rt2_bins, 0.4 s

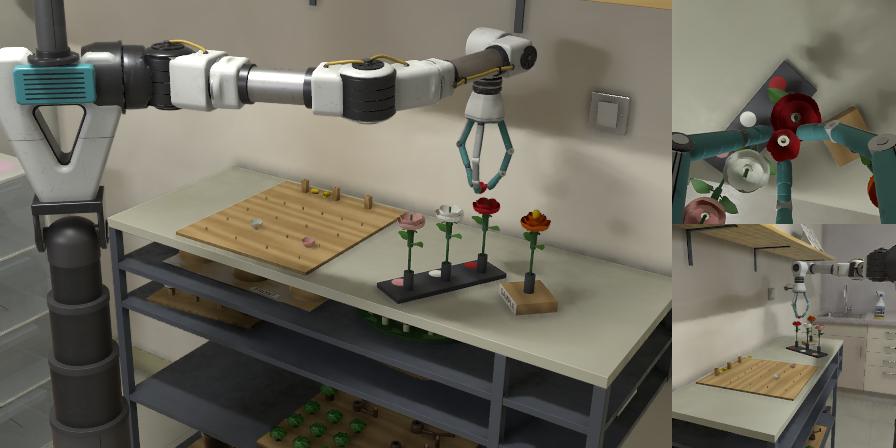R 49 -847 219, 0 0 -100, -88 -48 0, 29, tips 0 -20 199, 18 10 200, -19 11 200. Base. Camera -1778 -198 927, 91 -17 -39, -18 -98 1

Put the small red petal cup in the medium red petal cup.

0 130 115 121 128 128 128 216 128 128 128 128 128 128 128 128 128 128 128 128
